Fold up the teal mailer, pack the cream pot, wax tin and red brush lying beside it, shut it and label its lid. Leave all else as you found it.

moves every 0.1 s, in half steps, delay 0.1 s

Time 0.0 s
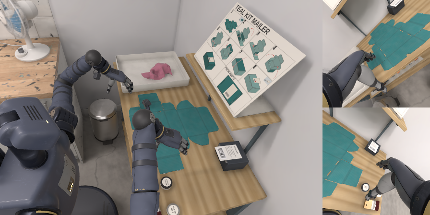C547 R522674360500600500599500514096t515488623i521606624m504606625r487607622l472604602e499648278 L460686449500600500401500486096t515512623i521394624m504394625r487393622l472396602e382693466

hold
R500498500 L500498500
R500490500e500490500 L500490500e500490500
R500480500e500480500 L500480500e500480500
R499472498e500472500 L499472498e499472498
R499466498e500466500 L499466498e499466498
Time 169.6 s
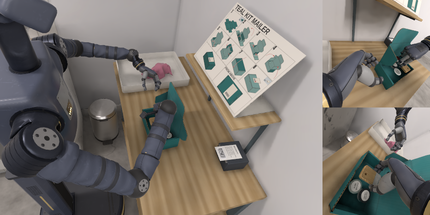C547 R515701419513599505468500595044t515516624i523574625m507575625r489543556l478542551e493671323 L501692465506557418400500492045t515483625i521423625m504423626r488422621l472421609e395656495

hold
hold
Rt500516497i500493499
hold
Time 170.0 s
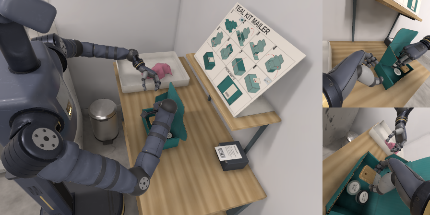C547 R515701419513599505468499595044t515516624i524574625m507575625r489543556l478542551e493671323 L501692465506557418400500492045t515483625i521423625m504423626r488422621l472421609e395656495

R498514508
R493538522
R489558531500498500500
R491562534
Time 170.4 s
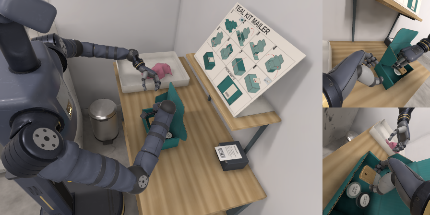C547 R514708423513599505468499595044t515516624i524575625m507576625r489543556l478542551e491672326 L501692465506557418400500492045t515483625i521423625m504423626r488422621l472421609e395656495

R494566531
R495568521
R497558511
R500540504
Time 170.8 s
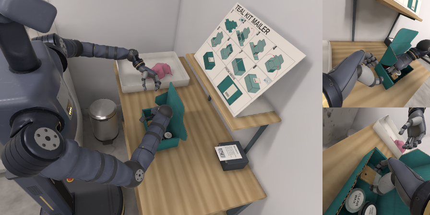C547 R513722428513599505468500595044t515516624i524574625m507576625r489543556l478542551e487675331 L501692465506557418400500492045t515483625i521423625m504423626r488422621l472421609e395656495

R500524500
R500512500
R500506500t502515498
R500502500
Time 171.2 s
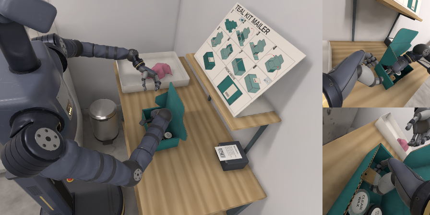C547 R513725428513599505468499595044t515516624i524574625m507576625r489543556l478542551e486676332 L501692465506557418400500492045t515483625i521423625m504423626r488422621l472421609e395656495

hold
hold
Rt501508499i500497499m499496499 Lt500495500i500504501m500506500r500504500l500505500
Rt499500500i500499500m500499500
Rt500499500i500502500m500502500 Li500505500r500505500
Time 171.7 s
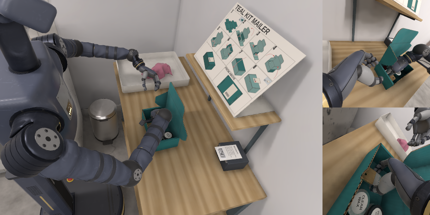C547 R513725428513599505468499595045t515516624i524575625m506576625r489543556l478542551e486676331 L501692465506557418400500492040t515481625i521425626m504426626r488425621l472424609e395656495

Rt500498500i500503500m500503500 Lt500495499m500502499
Rt500497500i500504500m500504500 Lt500499500m500500499
Rt500496500i500507500m500504500r500499502l500499501
Rt500498500i500507500m500503500r501497503l501498505 Lm500499500
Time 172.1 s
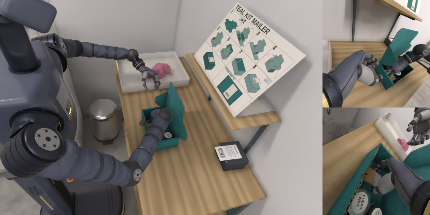C547 R513725428513599505468499595052t514512624i524578625m507580625r490542556l478542551e486676331 L501692465506557418400500492034t515477624i521429625m504429625r488428621l472426609e395656495

Ri500506500r500498506l500499503
R500496500r500499504l501499505
R500490500i499502500l501499504
R501470497i500499500r500500502
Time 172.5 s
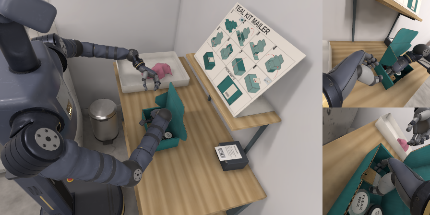C547 R512725428513599505468499595057t515511624i524584625m507582625r490540562l479540557e486676331 L501692465506557418400500492034t515478625i521429625m504429625r488428621l472426609e395656495

R501444493i500498500r500500502l500499502
R502430483r500500502 L503486496503498496500
R504428473r500500502l500500501 L507460492506496494500
R507430467r500500502 L509440488510494493500
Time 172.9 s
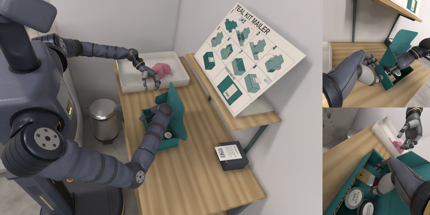C547 R513711425513599505468499595056t515511624i524582625m507582625r490540564l478539559e490673327 L502688464509559419400502491034t515478625i521429625m504429625r488428621l472426609e395655496

R509430466 L510434485511492492500
R508442448503508510500 L512434484509492491500
R509456420511522524500 L513434486509492491500e496458518
R509468398517534536500 L513436486509492491500e501456518
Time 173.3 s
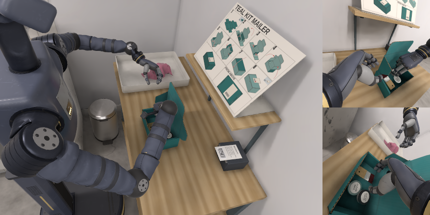C547 R514700416509599507472496596056t515511624i524582625m507582625r490540566l478539559e493671321 L504676462516563424401508486034t515478625i521429625m504429625r488428621l472426609e393649499

R508470389519536540500 L513436482510492493500e503462514
R514474390520538541500 L517438477510492493500e512474509
R523482395519540544500 L523444474510492490500
R530492400520542546500 L529452469509492491500
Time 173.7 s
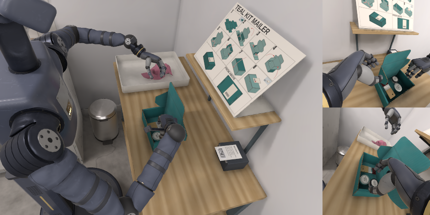C547 R517693391481595524508477597056t515511624i524582625m507582625r490540566l478539559e483676294 L509661457526568431403516480034t515478625i521429625m504429625r488428621l472426609e395640502

R538500405521544548500 L533456464509492491500
R541506408522544549500 L535462459509492491500
R541508408524544549500 L534466454510492493500
R547508427523544547500 L535474452510492493500
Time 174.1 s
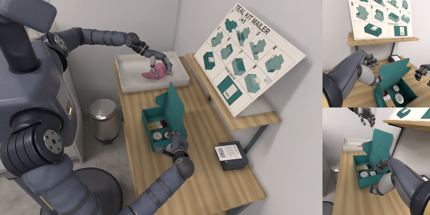C547 R524692374463581546543472586056t515511624i524582625m507582625r490540566l478539559e475678283 L516654450533570437406523477034t515478625i521429625m504429625r488428621l472426609e401642502

R558512460521544548500 L533484448510492490500
R571514493521544548500 L532496446510492490500
R582516517523544547500 L531506445509492491500
R586516529522546545500 L531508443509492491500
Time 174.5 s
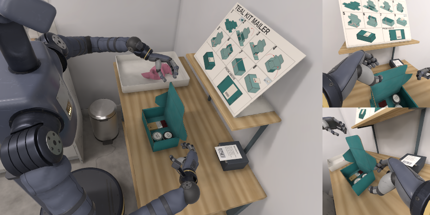C547 R540694369458553574580483558056t515511624i524582625m507582625r490540566l478539559e470681284 L524651438542572445409532473034t515478625i521429625m504429625r488428621l472426609e416654495

R585516532520546546500 L529510439510492490500
R565510524517536536500 L520506453508492494500
R532504513 L508504477
hold
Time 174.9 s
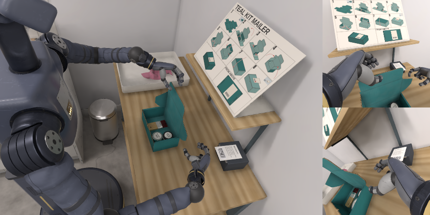C547 R553696374466533588593500536056t515511624i524582625m507582625r490540566l478539559e473683292 L529653429548573451412537470034t515478625i521429625m504429625r488428621l472426609e425662488

hold
R496500502500500500500
hold
hold
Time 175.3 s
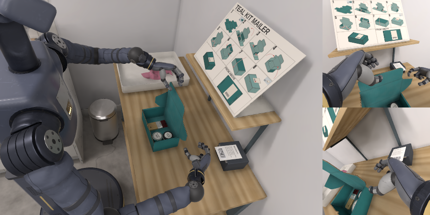C547 R553696374467533588593500535056t515511624i524582625m507582625r490540566l478539559e473683292 L529653429548573451412537470034t515478625i521429625m504429625r488428621l472426609e425662488

L503502501
hold
hold
hold
hold
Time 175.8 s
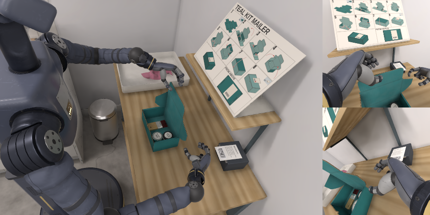C547 R553696374467533588593500536056t515511624i524582625m507582625r490540566l478539559e473683292 L529653429548573451412537470034t515478625i521429625m504429625r488428621l472426609e425662488

R504500503 L498516501502500499500t500494500i500505500m500504501r500504500l500505500
R506500506500502500500 L499532503
R506498506 L499544503t500494500i500505500m500505500r500504500l500505500
R506498506498502501500 L500548500t500495500i500505500m500506500r500504500l500505500
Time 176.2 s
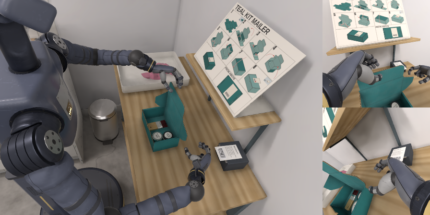C547 R554696375467533588594500535056t515511624i524582625m507582625r490540566l478539559e474683293 L529659429548573451412538471024t515472625i521433625m504433626r488432621l472431609e422664487

R506498506 L499540498t500495500i500505500m500506500r500504500l500505500
R507498505500502500500 L499528498t500495500i500506500m500506500r500504500l500505500
R507498505 L500516500t500495500i500506500m500506500r500504500l500505500
R506500506499502498500 Lt500495500i500506500m500506500r500504500l500505500
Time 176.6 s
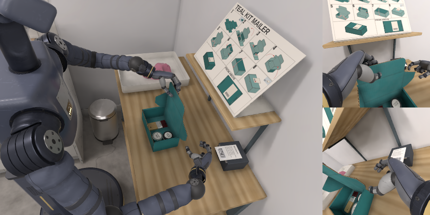C547 R555695376468534589594500534056t515511624i524582625m507582625r490540566l478539559e475683294 L529666429548573451412538471011t515466625i521440626m504440626r488437621l472437609e420667486

R506500506 Lt500495500i500506500m500506500r500504500l500505500
R506500506500502500500 Lt500495500i500506500m500506500r500504500l500505500
R506500506 Lt500494500i500506500m500505500r500504500l500505500
R506498508500502500500 Lt500492498i500506498m500502499r500508500l500508500
